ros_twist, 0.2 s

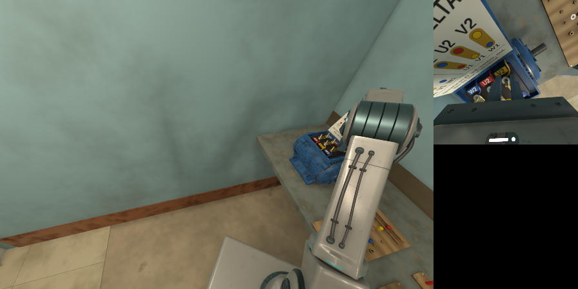R 673 -133 203, 0 0 -100, -99 -11 0, 16. Base. Camera -2 181 749, 64 26 -73, 38 -92 0

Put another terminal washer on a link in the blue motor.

twist: {linear: {x: 0.000, y: 0.000, z: 0.000}, angular: {x: 0.00, y: 0.00, z: 0.00}}
gripper: {position: 0.000}
cmd_vel: {linear: {x: 0.000, y: 0.000}, angular: {z: 0.00}}
